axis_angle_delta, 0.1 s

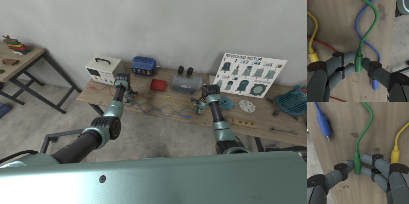R 477 -352 41, -1 -4 -100, 95 -31 0, 8, tips 0 -13 145, 12 12 146, -12 11 146. L 601 158 40, 1 3 -100, -92 39 0, 8, tips 0 13 145, 12 -12 146, -12 -11 147. Base. Camera 126 -5 741, 53 -3 -84, -5 -100 0

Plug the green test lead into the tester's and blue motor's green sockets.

right position: -0.7 0.2 2.0; gripper: 0.0; thumb: 0.0 1.4 -0.6; index: 0.0 -1.1 -0.4; middle: 0.0 -1.1 -0.4
left position: -3.3 1.5 2.0; rotation: 0.44 -0.86 -0.25 0.1; gripper: 0.0; thumb: 0.0 -1.5 -0.7; index: 0.0 1.1 -0.5; middle: 0.0 1.2 -0.5
base: 0.0 0.0 0.0
